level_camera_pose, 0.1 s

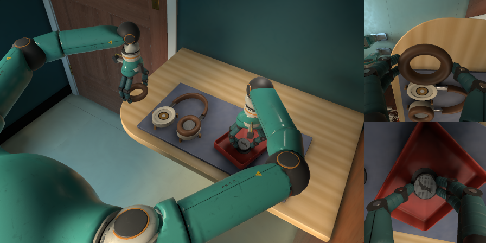R 227 779 647, -2 100 -1, -99 -2 16, 38, tips 0 -29 145, 12 26 146, -12 27 146. L -154 727 844, 1 100 0, 54 0 84, 87, tips 0 54 145, 12 -50 147, -12 -50 147. Base. Camera 816, 2 72 69, 100 -2 0
R557695412498600499401498516038t500500500i500500500m500500500 L462682461501600500554500584087t500500500i500500500m500500500 B500500500

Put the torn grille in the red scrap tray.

R557693412498600499401498516041t500498500i500503500m500502500 L462682461501600500554500584072t500463495i500530497m500529497
